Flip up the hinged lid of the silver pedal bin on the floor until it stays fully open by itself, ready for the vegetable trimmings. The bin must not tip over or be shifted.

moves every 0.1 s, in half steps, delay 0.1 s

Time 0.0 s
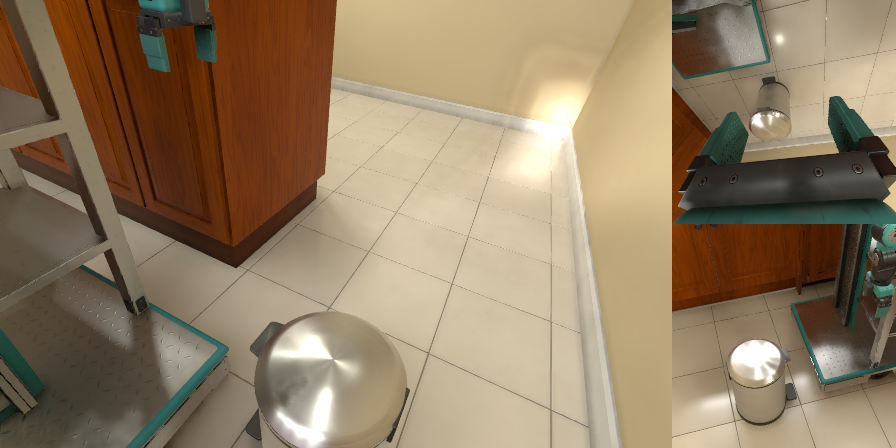C536 R436537412500600500546500589094e422417382

hold
R500502500
R500510500e500510500
R500520500e500520500
R500528500e500528500
R500534500e500534500
R500544500e500544500
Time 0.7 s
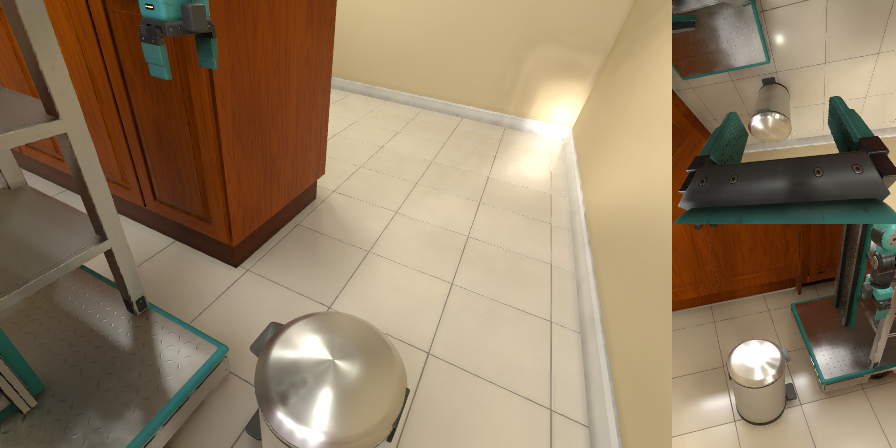C536 R436542412500600500546500589094e422422382

R500554500e500552502
R500550500e500550502
R500540500e500540500
R500540500e500540500
R500538500e500538500
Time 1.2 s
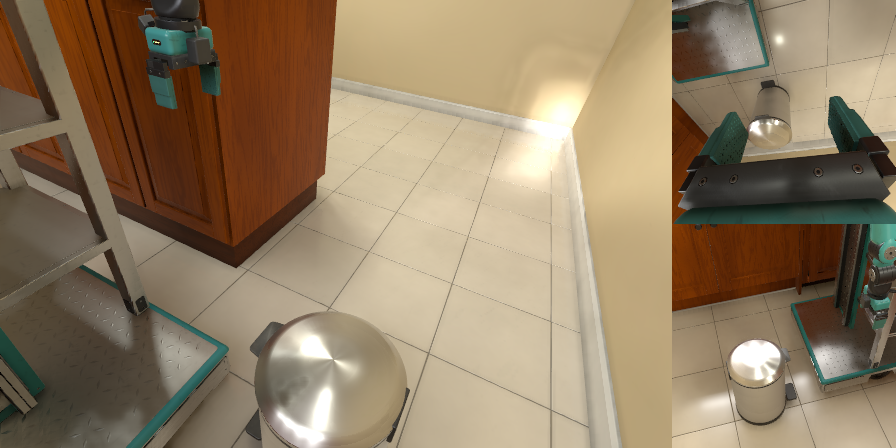C536 R436554412500600500546500589094e422434382

R500538500e500538500
R500538500e500538500
R500538500e500538500
R500538500e500538500
R500536500e500536500
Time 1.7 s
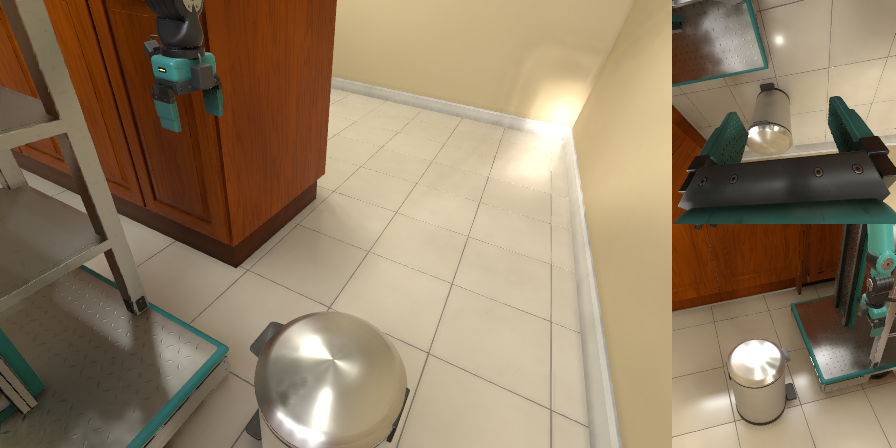C536 R436564412500600500546500589094e422444382

R500532500e500532500
R500532500e500532500
R500532500e500532500
R500530500e500532500
R500534500e500534500
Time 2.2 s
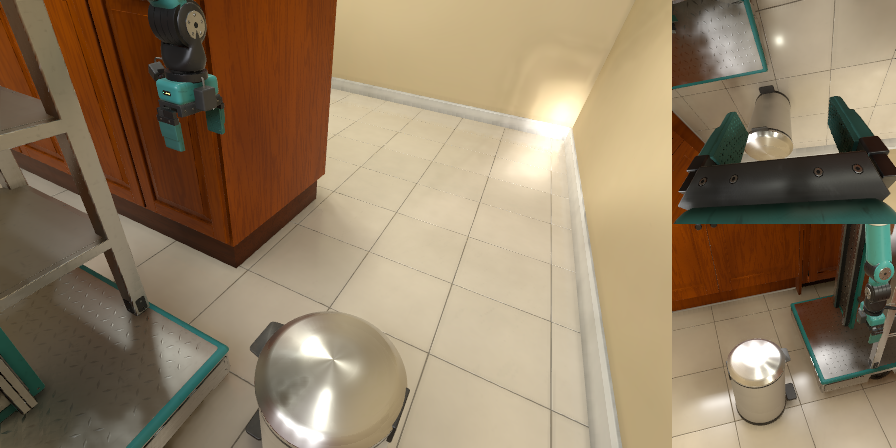C536 R436573412500600500546500589094e422452382

R500536500e500536500
R500534500e500536500
R500538500e500538500
R500536500e500536500
R500534500e500536500
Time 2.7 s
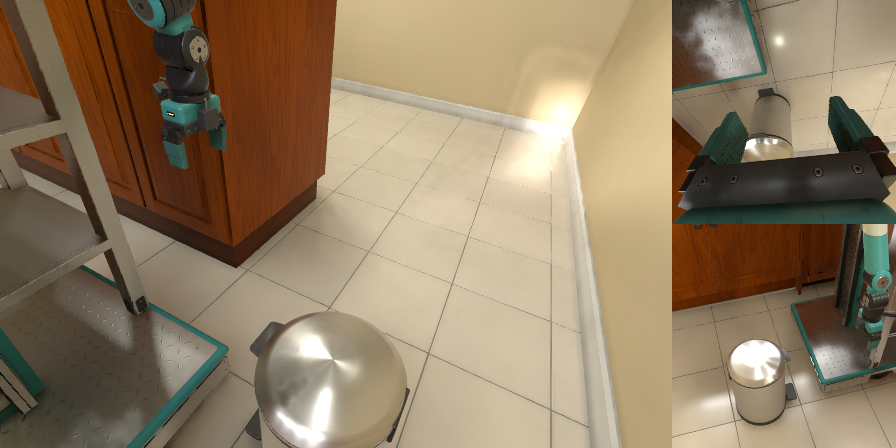C536 R436582412500600500546500589094e422462382

R500536500e500538498
R500546500e500546500
R500544500e500546500
R500548500e500548500
R500546500e500546500
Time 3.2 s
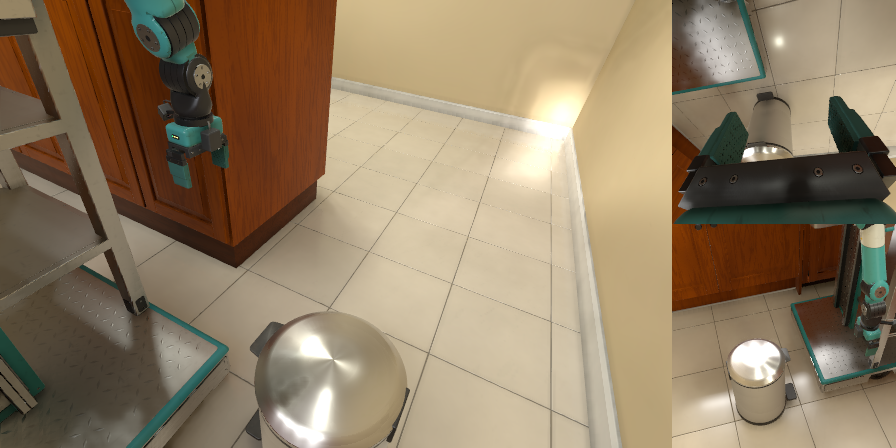C536 R436593412500600500546500589094e422473382

R500542500e500542500
R500534500e500534498
R500526500e500528498
R500516500
hold
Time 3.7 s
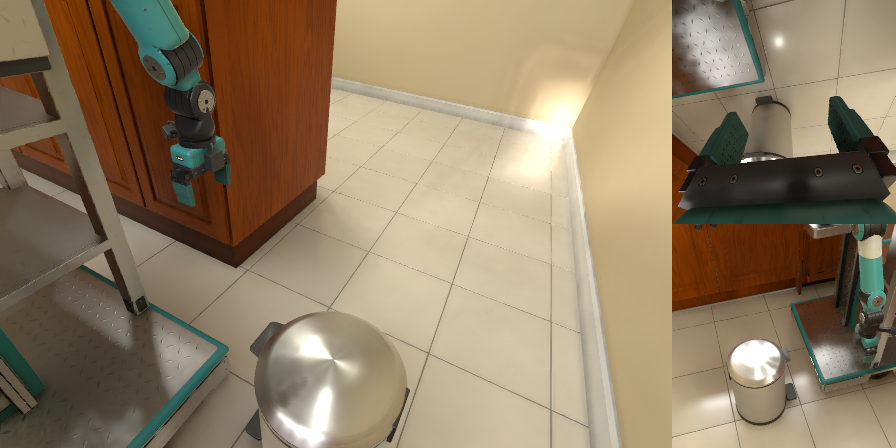C536 R436602412500600500546500589094e422481382

hold
hold
hold
R502502498500498500500
R507504486493490497500
R514508470487482497500
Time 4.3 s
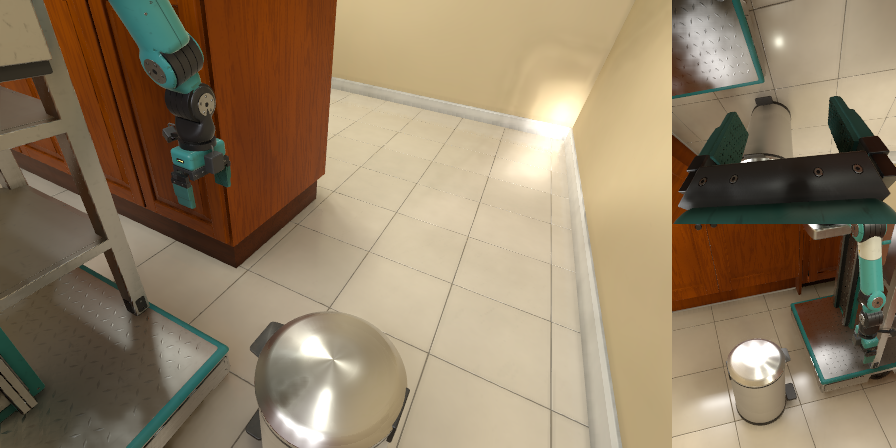C536 R436602411500600500545500589094e422482382

R520512459480474494500
R526516450478470492500
R526516450478468492500
R526514448476468493500
R528514447476466493500
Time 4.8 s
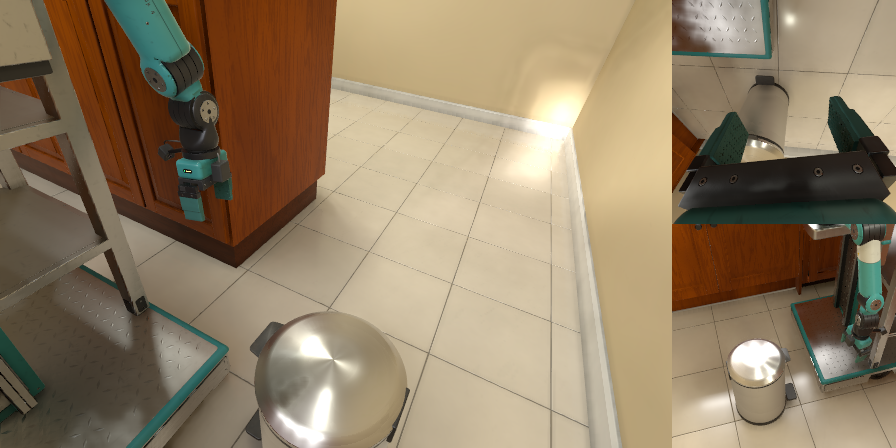C536 R442606400508598484523514596094e422485382

R528514449476466493500
R528514449476468493500
R526514450476468491500
R527514452478468490500
R527514452478468492500
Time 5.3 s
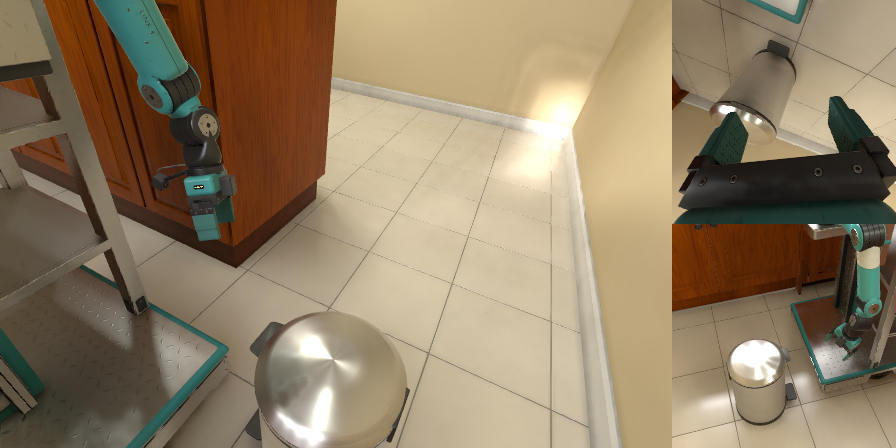C536 R449609387521592467496534594094e421491384

R529514451476466493500
R529514451478468492500
R529514451478468490500
R529512451476468491500
R527512452476466493500
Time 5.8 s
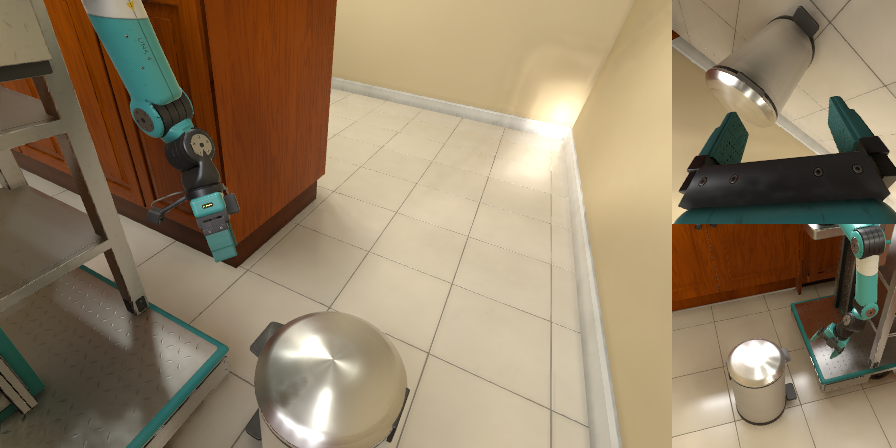C536 R457613374538582458473553580094e421499384

R527512453478468492500
R529514453478468492500
R529514453476466491500
R529512453476466491500
R527512453478466492500
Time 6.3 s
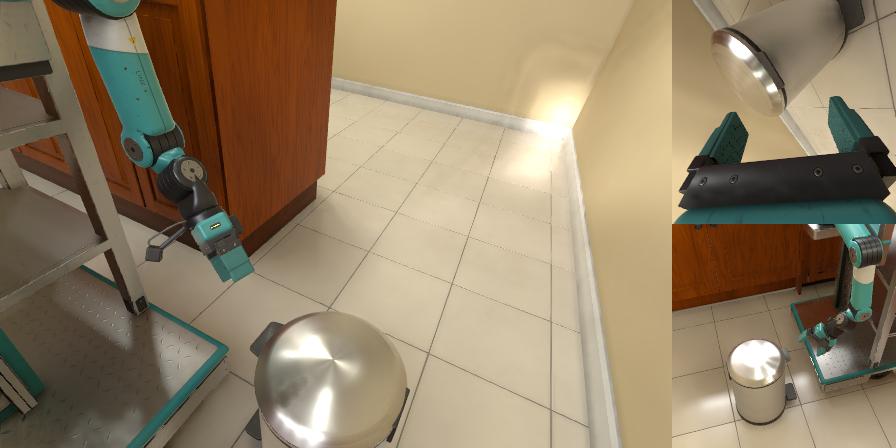C536 R464616362556570456456570556094e421510384

R527512453478468492500
R526512456478470492500
R523510463480474494500
R517508472487480495500
R509504484493488497500
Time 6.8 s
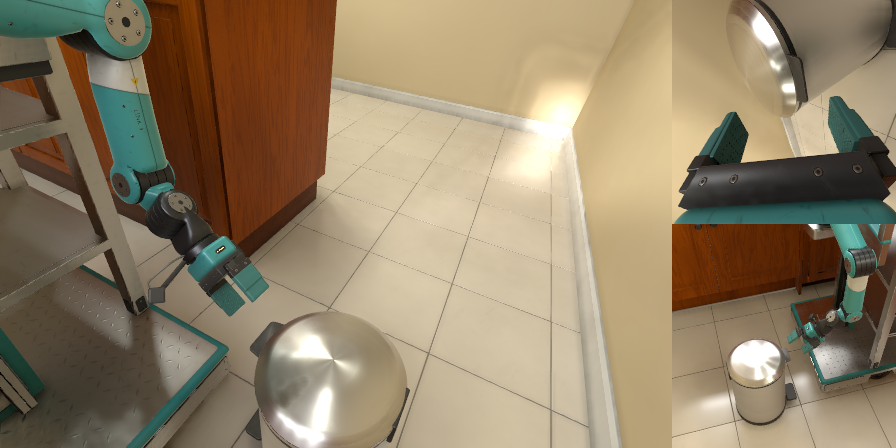C536 R471619351571559461449581530094e424520381

hold
hold
R500500502500500498500
hold
hold
